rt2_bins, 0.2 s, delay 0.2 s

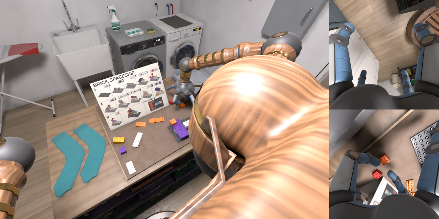R 467 -696 921, 0 0 -100, 16 99 0, 35, tips 0 -27 163, 145 0 158, 0 28 163, -146 0 157. L 554 476 1067, 0 0 -100, 0 -100 0, 195, tips 0 110 179, 110 0 179, 0 -110 179, -110 0 179. Base. Head -50 48. Camera 87 -64 1664, 43 -50 -75, -76 -65 0

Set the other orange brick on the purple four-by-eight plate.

0 128 128 119 128 128 125 209 128 128 128 128 128 128 128 128 128 128 128 128 128 128 128 128 128 128 0 128 128 128 128 128 128 128 128 128 128 128 128 128 128 128 128 128
